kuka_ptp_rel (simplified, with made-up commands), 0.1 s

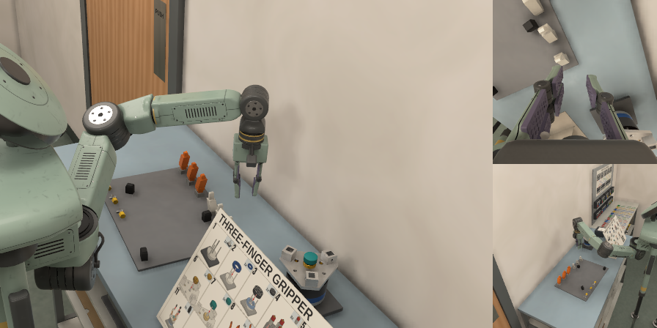R joints -60 112 77 91 67 102 85, 723 94 170, 0 0 -100, 86 -51 0, 32. Torso joints 615. Base. Camera -15 -936 1014, 49 70 -52, 84 -53 9

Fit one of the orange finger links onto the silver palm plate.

PTP_REL {A1 -2.04, A2 -0.08, A3 0.82, A4 -1.56, A5 0.33, A6 -0.01, A7 -0.18}
